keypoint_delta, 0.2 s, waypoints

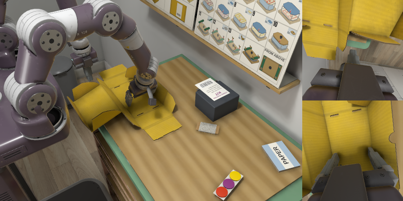R -94 786 899, -22 91 36, 85 0 52, 93. L -304 745 997, 1 100 0, -85 1 -52, 0. Base. Camera 814, -4 67 74, 100 6 0

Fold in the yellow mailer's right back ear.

R498507500506501503498500497 L503534504499499501499499501 B500500500
